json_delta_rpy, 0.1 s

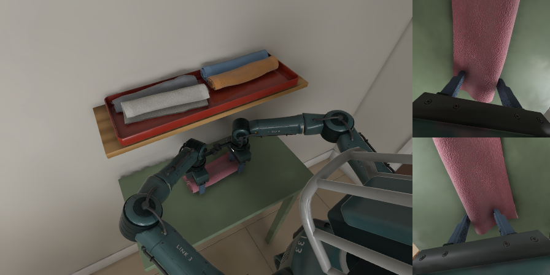R 523 -42 21, 0 0 -100, 100 1 0, 54. L 517 136 16, 1 0 -100, -100 1 -1, 71. Base. Camera 53 316 836, 60 -29 -75, -44 -90 -1

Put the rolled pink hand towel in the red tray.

{"right": {"position": {"x": 0.4, "y": 0.2, "z": 0.3}, "grip": 0.45}, "left": {"position": {"x": -0.8, "y": -0.7, "z": 1.9}, "rotation": {"roll": -0.1, "pitch": 0.3, "yaw": 0.1}, "grip": 0.53}}
